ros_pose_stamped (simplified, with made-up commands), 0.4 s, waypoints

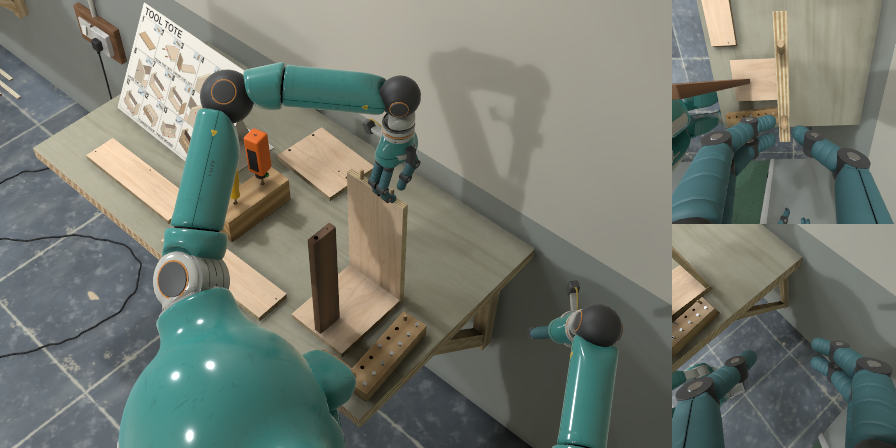R 586 -94 215, 22 49 -85, 91 -42 -1, 60, tips 0 -39 146, 12 38 147, -12 38 147. L 457 267 347, -1 2 -100, 98 19 -1, 17, tips 0 18 145, 12 -17 147, -12 -16 146. Base. Camera -202 -713 1605, 31 58 -76, 86 -50 -3
right_pose: {position: {x: 0.5860, y: -0.0938, z: 0.2146}, orientation: {x: -0.810, y: -0.517, z: -0.232, w: 0.151}}
right_gripper: {position: 0.0600}
right_thumb: {thumb_x: 0.0000, thumb_y: -0.0390, thumb_z: 0.1460}
right_index: {index_x: 0.0115, index_y: 0.0381, index_z: 0.1467}
right_middle: {middle_x: -0.0115, middle_y: 0.0380, middle_z: 0.1467}
left_pose: {position: {x: 0.4567, y: 0.2672, z: 0.3471}, orientation: {x: -0.636, y: -0.772, z: -0.004, w: 0.010}}
left_gripper: {position: 0.0174}
left_thumb: {thumb_x: 0.0000, thumb_y: 0.0179, thumb_z: 0.1454}
left_index: {index_x: 0.0115, index_y: -0.0168, index_z: 0.1465}
left_middle: {middle_x: -0.0115, middle_y: -0.0165, middle_z: 0.1463}
base: {forward: 0.0000, left: 0.0000, turn_left: 0.000}

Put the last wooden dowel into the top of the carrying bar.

right_pose: {position: {x: 0.5859, y: -0.0938, z: 0.2145}, orientation: {x: -0.810, y: -0.517, z: -0.232, w: 0.151}}
right_gripper: {position: 0.0602}
right_thumb: {thumb_x: 0.0000, thumb_y: -0.0393, thumb_z: 0.1460}
right_index: {index_x: 0.0115, index_y: 0.0382, index_z: 0.1469}
right_middle: {middle_x: -0.0115, middle_y: 0.0379, middle_z: 0.1470}
left_pose: {position: {x: 0.4611, y: 0.2325, z: 0.3545}, orientation: {x: -0.613, y: -0.790, z: -0.001, w: 0.009}}
left_gripper: {position: 0.0177}
left_thumb: {thumb_x: 0.0000, thumb_y: 0.0187, thumb_z: 0.1459}
left_index: {index_x: 0.0115, index_y: -0.0174, index_z: 0.1468}
left_middle: {middle_x: -0.0115, middle_y: -0.0162, middle_z: 0.1465}
base: {forward: 0.0000, left: 0.0002, turn_left: 0.000}
